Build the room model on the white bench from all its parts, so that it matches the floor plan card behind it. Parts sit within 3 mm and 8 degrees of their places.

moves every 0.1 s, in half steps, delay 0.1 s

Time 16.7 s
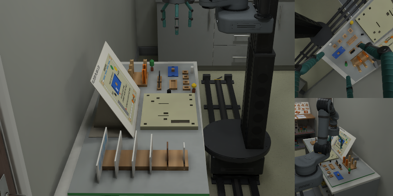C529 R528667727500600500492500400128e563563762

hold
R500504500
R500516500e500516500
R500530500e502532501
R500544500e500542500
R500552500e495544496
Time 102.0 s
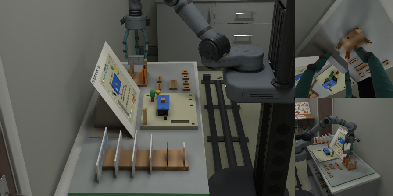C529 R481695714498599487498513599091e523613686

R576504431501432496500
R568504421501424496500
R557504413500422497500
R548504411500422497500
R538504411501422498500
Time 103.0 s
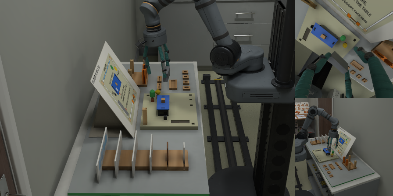C529 R508698668513599500401513506091e545597645

R527504410500424500500
R527504410500424497500
R526504407500424497500
R526504405498424499500
R529504400498424499500
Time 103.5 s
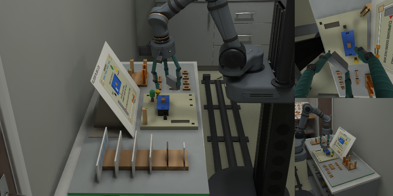C529 R515699643510599509422513438091e557594630

R530508398498424499500
R529516397498430499500
R528524401498436499500
R523532418498448499500
R518542436498458499500
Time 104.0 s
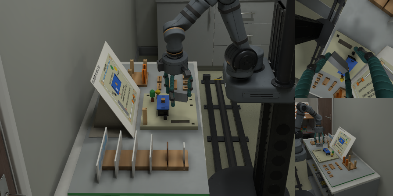C529 R522704616503599514475515404091e564594618

R511556458497466500500
R505566476497472500500
R502560491497484500500
R500548497
R500526500
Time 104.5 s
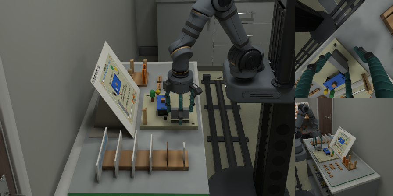C529 R524720610501599513495513401091e556599611

hold
hold
hold
hold
hold
R501504498
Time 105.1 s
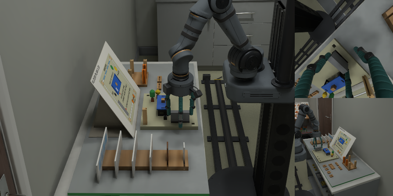C529 R524720610501599513495513401091e556599611

R502508497501500498500
R501510498
R498510499
R498510499
R500512500
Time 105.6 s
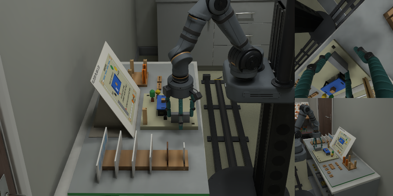C529 R524723610502599514495514401091e553600610

hold
hold
R500500500
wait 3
R500500500500500500511
hold
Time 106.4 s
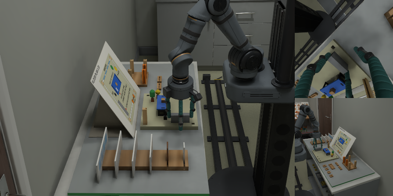C529 R524723610501599514495514401092e553601610

hold
hold
hold
hold
R500482500
R500460500
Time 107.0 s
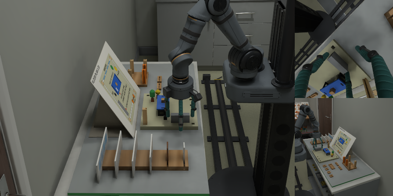C529 R524722610501599514495514401102e554600610

R499442504
R497432508500500500460
R492436521500500500460
R487446535498500499460
R478458553498500499460
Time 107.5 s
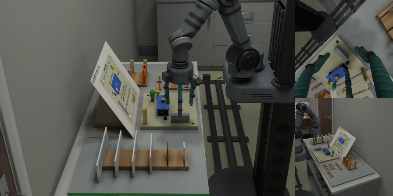C529 R522706614501599513495513401087e564593617

R472466569498502499460
R464476585498502499460
R460486597498500499466
R455494608
R454498613500500500500
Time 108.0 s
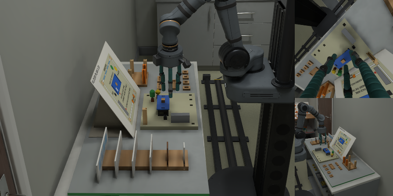C529 R513700637501599510495510401042e560592629

R454500613497500500500
R452500612
R454500613497500500500
R454500613497500500500
R454500613
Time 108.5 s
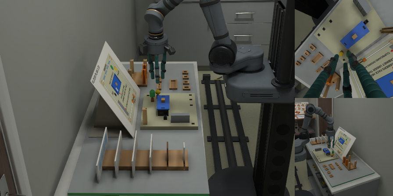C529 R500700668502600507495507400035e546594646

R453500614499500502500
R454500613496500502500
R452500612
R452502612498500503500e454532576
R454502610498500503500
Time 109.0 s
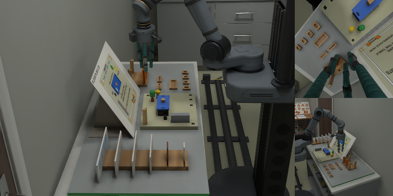C529 R487700699501600503495503400035e531600668

R455500611498502503500
R453500614499500502500
R453502614499500502500
R455502608498500503500
R462506591
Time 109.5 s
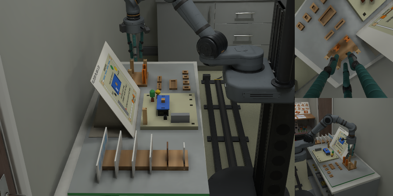C529 R475700730501600500495501400035e519613693

R469514572
R478522543500500503500
R489526519
R496516505
R498504499
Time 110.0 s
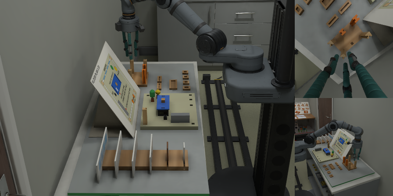C529 R471705741501600500495500400035e515621703

hold
hold
R500512500
R500524500
R500534500498500499500
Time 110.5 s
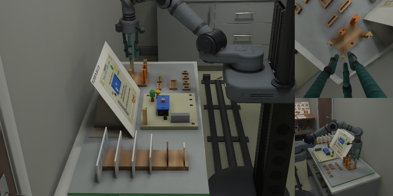C529 R471707741500600500495500400035e515622703

R500538500
R500536500
R500524497
R500512500
hold
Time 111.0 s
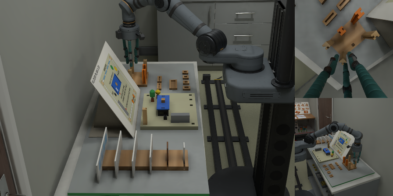C529 R471715740500600500495500400035e513625704

hold
R500500500500502500483
hold
hold
hold
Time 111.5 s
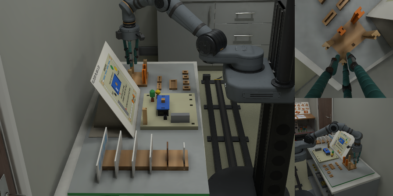C529 R471715740500600500494500400022e513625704

hold
hold
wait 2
R500478500
R501454498
R504438495
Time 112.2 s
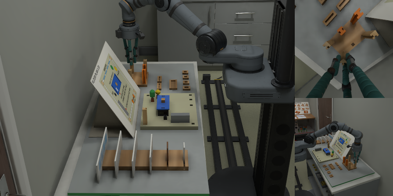C529 R471712740500600500494500400021e514624704

R506432489
R512436477
R519444464
R528454446
R534462431
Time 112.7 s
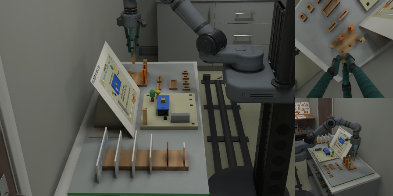C529 R475694732500600500494500400021e521612696

R543470415
R550478402e544452410
R557488393e549456404
R560494385500498497500e555460406
R561498384
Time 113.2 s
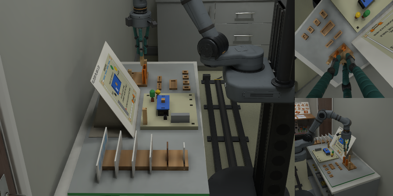C529 R488689706499600500495500400021e534598672

R560500385
R560500385
R560500382
R560500382
R561500384
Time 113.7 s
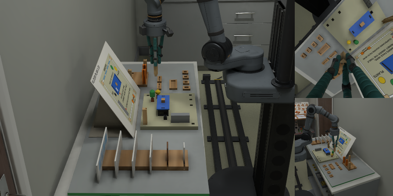C529 R504689674499600500495500400021e553592649

R561500384
R560502382
R560502382
R561500384
R561500384
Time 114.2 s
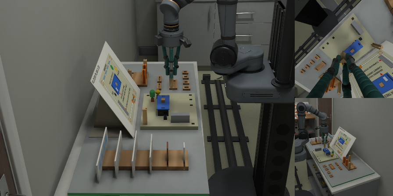C529 R520689643500600501495501400021e573590633

R558504384e559500457
R554510393e546500457
R550520402e532498467
R541530421e517500477
R531542441e501500481
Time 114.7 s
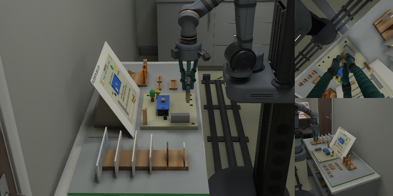C529 R534693616500600501495501400021e585590623

R519556461e481504479
R509564477e468506476
R504560491e465510479
R501548498e471510486
R499526502e484508495
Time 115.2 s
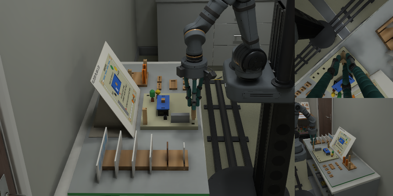C529 R537709610501600500495500400021e577592618

R499508502
hold
hold
R499502502
R499508502
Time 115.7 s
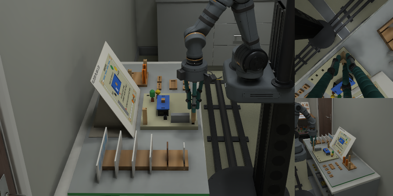C529 R537710610500600500495500400021e576592618

R499510502
R500510500
R500512500499500502500
R500512500
R500512500
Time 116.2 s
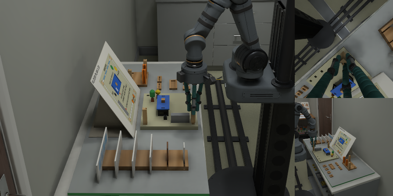C529 R537713610500600499495499400021e574593617

R500512500e496508495
R500508500
hold
R500502500
hold
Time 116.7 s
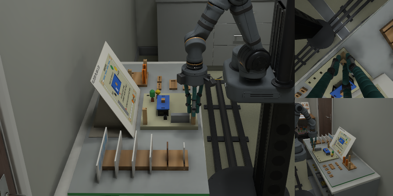C529 R537714610500600499495499400021e573594617

hold
R500502500500500500508
hold
hold
hold
hold
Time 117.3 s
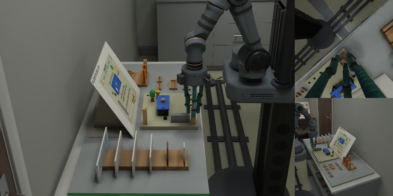C529 R537715610500600499495499400029e573594617

hold
R498480499
R499460502
R498446506500502500500
R495444514501506498506
